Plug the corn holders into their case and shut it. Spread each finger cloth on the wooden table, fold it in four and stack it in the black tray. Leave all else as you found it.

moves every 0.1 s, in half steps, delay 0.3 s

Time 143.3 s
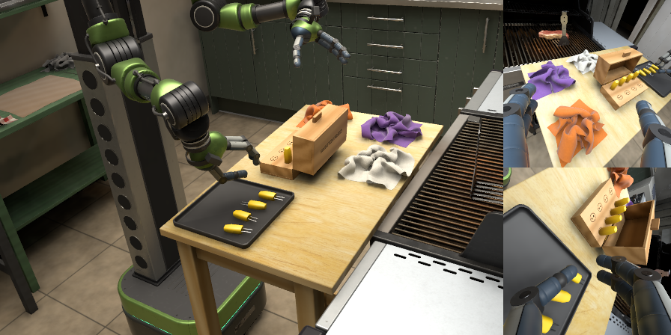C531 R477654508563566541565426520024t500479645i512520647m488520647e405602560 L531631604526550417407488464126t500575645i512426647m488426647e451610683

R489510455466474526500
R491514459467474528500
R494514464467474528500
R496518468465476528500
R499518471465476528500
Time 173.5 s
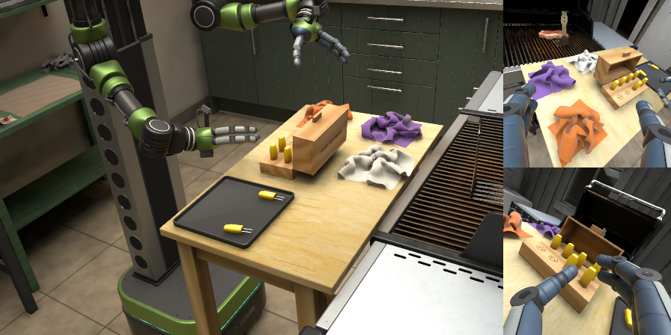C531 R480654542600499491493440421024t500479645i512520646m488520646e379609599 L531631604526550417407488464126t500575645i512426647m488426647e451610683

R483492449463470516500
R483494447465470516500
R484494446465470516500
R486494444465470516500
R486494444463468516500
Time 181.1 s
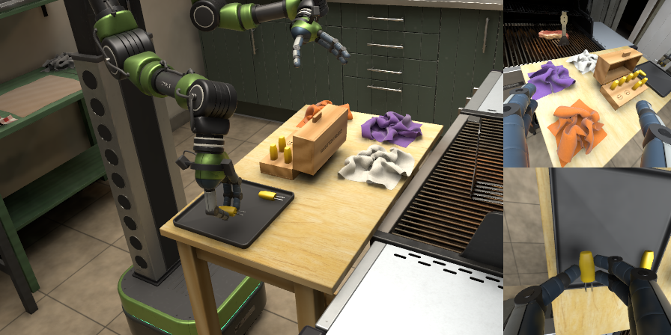C531 R466661478513598514541482589015t500484644i512516646m488516646e413597555 L531631604526550417407488464126t500575645i512426647m488426647e451610683

R494490513510510492500
R489480525520518483500
R487474536529526478500
R488472542532528475500
R492474547534528474500
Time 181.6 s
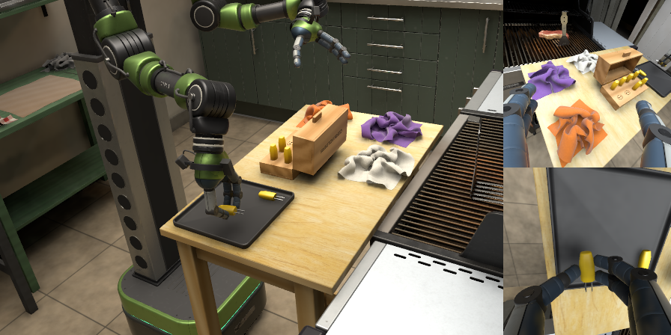C531 R466660479516597517543478587015t500484644i512516646m488516646e412597555 L531631604526550417407488464126t500575645i512426647m488426647e451610683

R495476550534528476500
R499476553534528476500
R500478557536528475500
R500480559536528475500
R503482560535528478500
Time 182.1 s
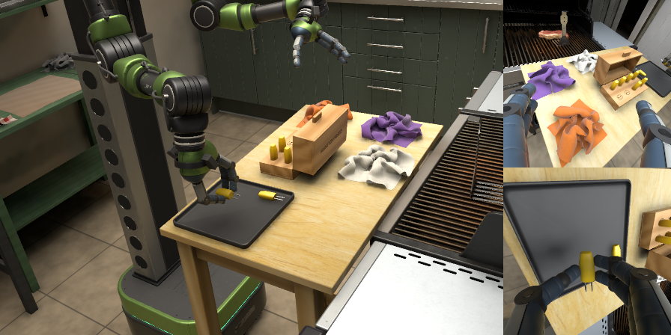C531 R465655489538587532553451569015t500484644i512516646m488516646e407600556 L531631604526550417407488464126t500575645i512426647m488426647e451610683

R505484561535530478500
R508484563535530478500
R510486564535530478500
R511488566536528480500t500510496i500490496m500490496
R513488565536528480500
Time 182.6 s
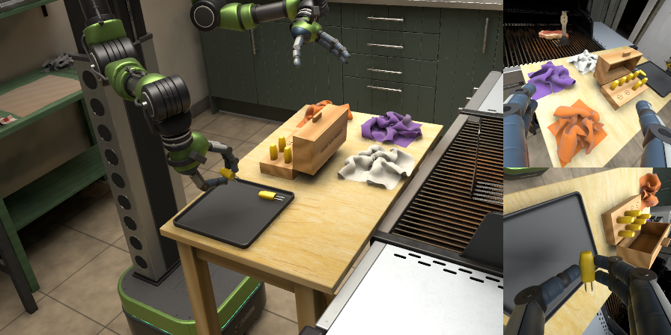C531 R466651500557572541555430546015t500484644i512516646m488516646e402602560 L531631604526550417407488464126t500575645i512426647m488426647e451610683

R514490567537528479500
R516490566537530479500
R516492568536530482500
R518492568536530482500
R520494567536530482500
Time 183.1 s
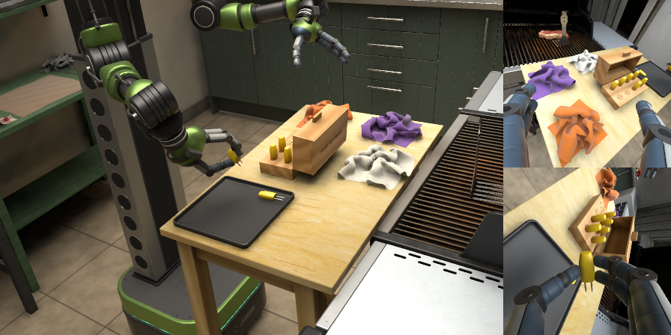C531 R470648514576549542549414511015t500484644i512516646m488515646e395607570 L531631604526550417407488464126t500575645i512426647m488426647e451610683

R522496567536530482500
R521498565537530484500
R523498564539530483500
R523498562539530483500
R524500561537530484500
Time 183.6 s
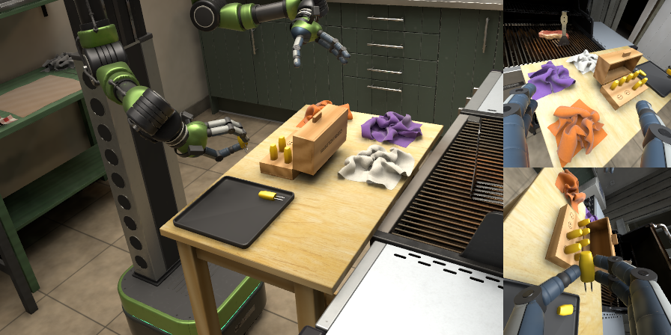C531 R475647528590528533537410478015t500484644i512516646m488515646e389609582 L531631604526550417407488464126t500575645i512426647m488426647e451610683

R524500560537530484500
R525500557537530484500
R524502555537530486500
R526504553537530486500
R527506550539530485500
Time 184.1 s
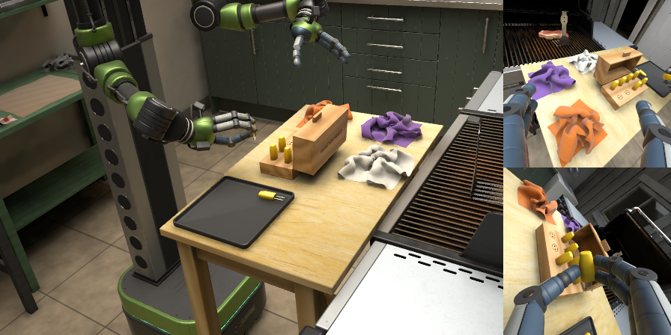C531 R480646539597512520521415451015t500484644i512516646m488515646e384610591 L531631604526550417407488464126t500575645i512426647m488426647e451610683

R528506546539530485500
R529506543538530488500
R528508539538528488500
R529510537538528488500
R529510530540528487500
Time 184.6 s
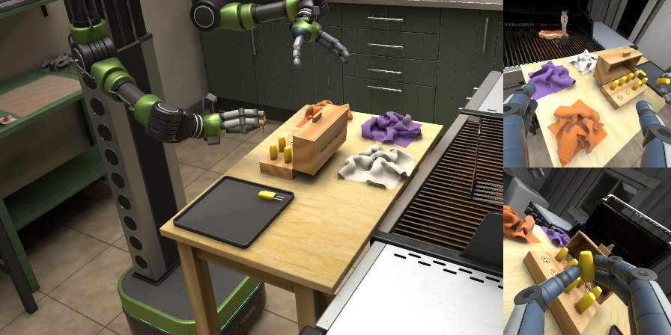C531 R486647549600499499499431427015t500484644i512516646m488515646e378609600 L531631604526550417407488464126t500575645i512426647m488426647e451610683

R528512527540530487500
R528512522539530489500
R527514518539528489500
R527514512539528489500
R527516506539528489500
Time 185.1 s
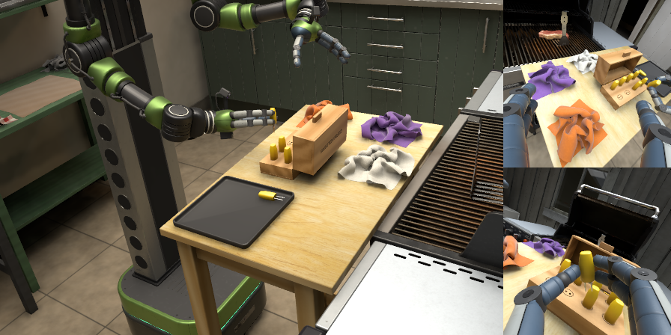C531 R493648555597493477477455414015t500484644i512516646m488515646e372609601 L531631604526550417407488464126t500575645i512426647m488426647e451610683

R527516499539528489500
R525516494537526490500
R520514491531522492500
R515516493523516494500
R507516496516510497500
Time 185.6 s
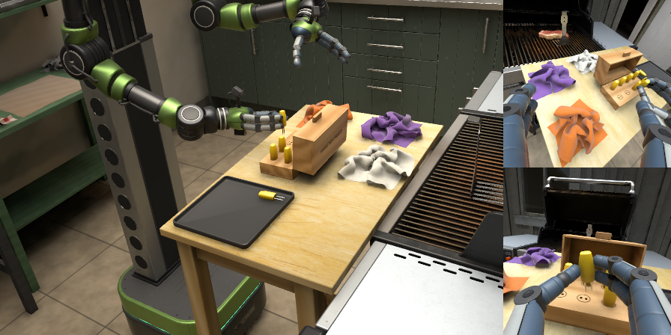C531 R499652557590496456456483412015t500484644i512516646m488515646e372609597 L531631604526550417407488464126t500575645i512426647m488426647e451610683

R503516497
R500514500
hold
hold
R498498501
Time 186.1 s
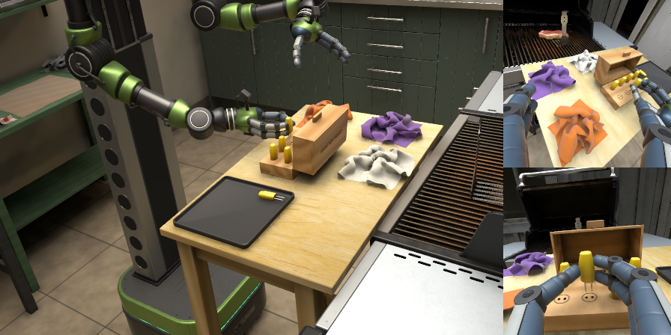C531 R502655555584500445445499416015t500484644i512516646m488515646e376610595 L531631604526550417407488464126t500575645i512426647m488426647e451610683

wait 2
R498500501
R498502501
R498504501
R498504501
hold
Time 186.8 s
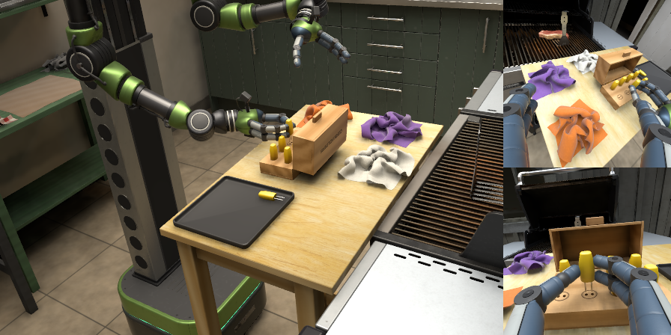C531 R502657555584501445445499416015t500484644i512516646m488515646e377610595 L531631604526550417407488464126t500575645i512426647m488426647e451610683

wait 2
R497500499
hold
R497502499
hold
R498502501
